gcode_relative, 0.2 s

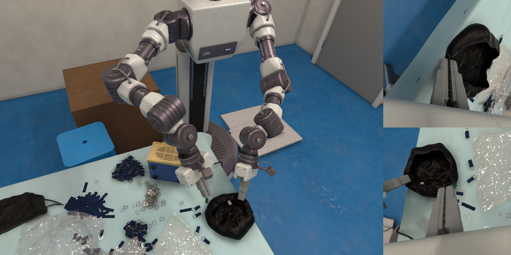R 681 -292 109, 46 22 -86, 44 -90 0, 1. L 687 -159 9, 51 -34 -79, 37 -74 56, 2. Camera 1033 -506 818, -65 28 -71, 38 93 2

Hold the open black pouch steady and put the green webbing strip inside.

T1 G91 G1 X15.1 Y30.7 Z-8.9 A0.0 B0.4 C7.0 S0.4
T2 G91 G1 X0.0 Y0.0 Z0.0 A0.0 B0.0 C0.0 S0.0
